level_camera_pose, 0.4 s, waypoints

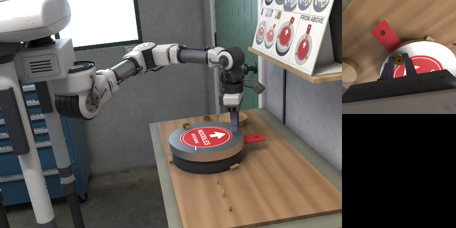R 164 460 1051, 2 100 -2, -28 -1 -96, 26. Base. Camera 564, -3 35 94, 100 10 0
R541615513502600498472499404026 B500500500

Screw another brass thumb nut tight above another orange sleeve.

R540616513500600498407500464001
